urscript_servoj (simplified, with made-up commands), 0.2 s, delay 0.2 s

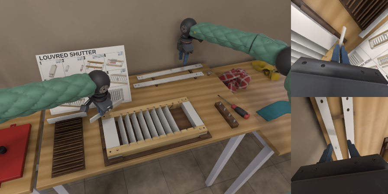R joints 99 35 -103 65 -80 86 117, 997 -308 108, 0 0 -100, -100 -3 0, 47. L joints 115 48 -118 117 88 -75 5, 726 223 98, 18 8 -98, 86 47 20, 5. Torso joints 598. Base. Camera 139 193 736, 68 -21 -70, -29 -96 1
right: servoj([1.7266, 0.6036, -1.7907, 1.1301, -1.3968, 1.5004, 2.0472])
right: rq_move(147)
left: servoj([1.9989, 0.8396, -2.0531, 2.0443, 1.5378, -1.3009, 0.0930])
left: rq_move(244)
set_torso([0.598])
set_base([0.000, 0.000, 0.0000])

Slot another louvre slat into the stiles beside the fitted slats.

right: servoj([1.7258, 0.6044, -1.7909, 1.1315, -1.3973, 1.4991, 2.0478])
left: servoj([1.9942, 0.6437, -2.0334, 2.0837, 1.4898, -1.3719, 0.5795])
left: rq_move(255)
set_torso([0.599])
set_base([0.000, 0.000, -0.0001])
